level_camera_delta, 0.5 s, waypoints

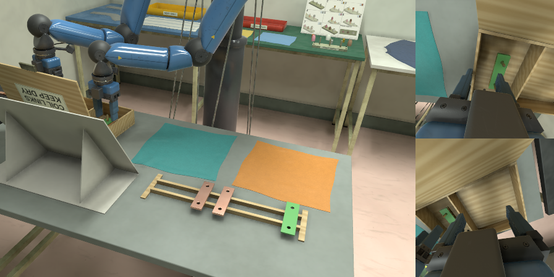R -532 527 1180, 0 100 0, -81 0 59, 94. L -326 584 1113, 0 100 -1, -92 0 39, 54. Base. Camera 672, 3 51 86, 100 -5 0

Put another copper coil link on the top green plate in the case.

R500500500500500500500 L648501362501496500500 B500500500
